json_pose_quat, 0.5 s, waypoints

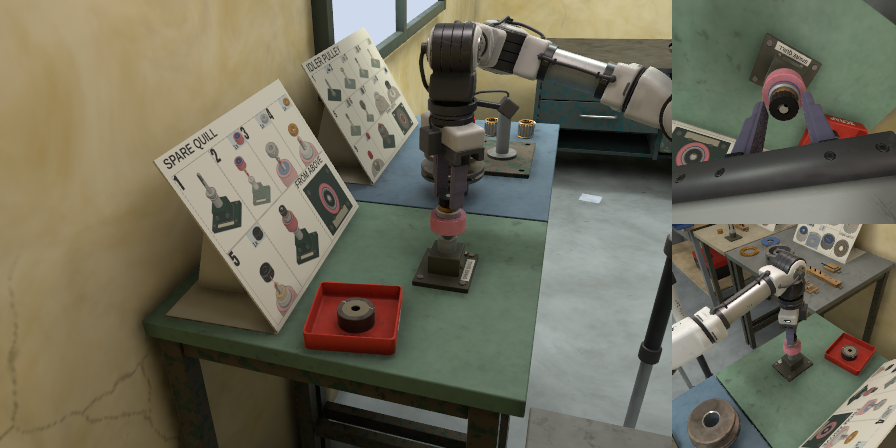R 683 149 144, 0 0 -100, -35 94 0, 39. Camera 820 976 545, 4 -88 -47, -100 -2 -6
{"arm": {"position": [0.683, 0.149, 0.144], "rotation": [0.001, -0.177, 0.984, -0.002], "gripper": 0.039}}

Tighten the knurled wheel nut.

{"arm": {"position": [0.683, 0.149, 0.143], "rotation": [0.002, -0.656, 0.755, -0.001]}}
